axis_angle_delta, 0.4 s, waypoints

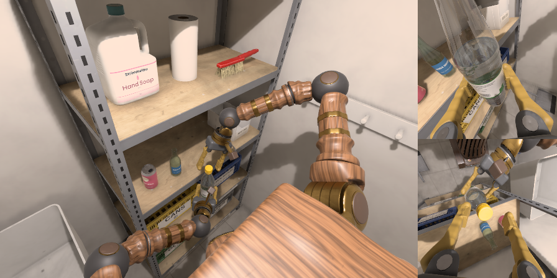R 426 -240 235, 4 34 -94, 45 83 32, 64. L 424 -237 84, 59 -73 -34, -78 -63 0, 55. Camera 75 142 836, 51 -54 -67, -69 -72 6

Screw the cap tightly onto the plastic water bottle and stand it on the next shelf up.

right position: 0.0 0.0 -0.1; rotation: -0.25 -0.21 0.95 49.3
left position: 0.0 0.0 0.1; rotation: -0.82 -0.55 -0.14 0.1; gripper: 5.2
